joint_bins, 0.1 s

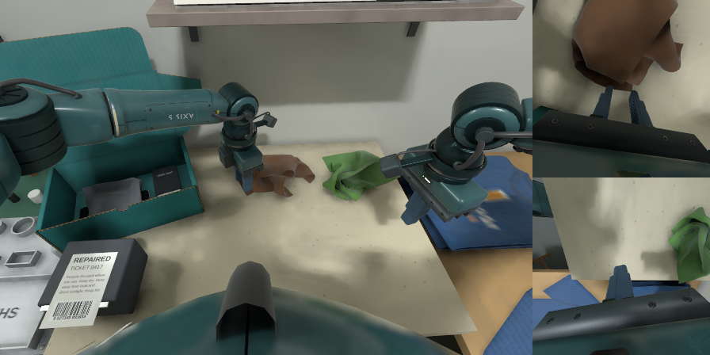R joints 105 69 -112 128 -91 81 -46, 348 -272 115, 0 -1 -100, 97 24 0, 0. L joints 85 11 -103 70 -90 76 -2, 519 28 34, 0 1 -100, -89 -46 -1, 30. Torso joints 433. Base. Head -3 48. Camera 108 -4 499, 67 -4 -74, -5 -100 0

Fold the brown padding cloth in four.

128 128 128 128 128 128 128 0 128 128 128 128 128 128 128 69 128 128 128 128 128 128
